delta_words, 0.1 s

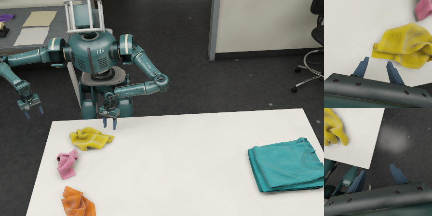R -788 1308 1270, 0 100 1, -86 1 -52, 68. L -364 1404 1244, -10 94 -31, -94 1 35, 51. Base. Camera 2281, -3 71 70, 100 4 0

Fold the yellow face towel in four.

R right 0 L left 9 down 4 away 1 tipnear 1 ccw 3 tipleft 1 B500500500
